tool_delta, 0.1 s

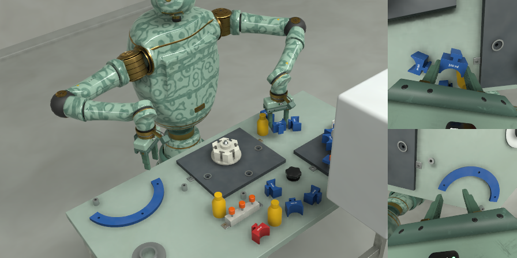R -244 1096 1304, -1 100 0, -42 0 -91, 48. L 244 1186 1605, 0 100 -1, -97 0 -23, 54. Base. Camera 1244, -5 59 80, 100 8 0

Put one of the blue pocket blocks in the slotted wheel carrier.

R500500500 L501518455500500507490 B500500500
